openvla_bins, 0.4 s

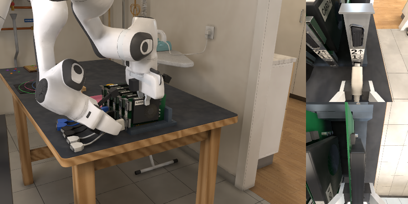R -31 -7 1126, -1 94 35, 54 30 -79, 16. L -130 75 1090, 68 39 62, 54 30 -78, 14. Camera 475, 3 -95 -32

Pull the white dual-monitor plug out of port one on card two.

128 128 128 128 128 128 1 133 127 130 124 125 133 1
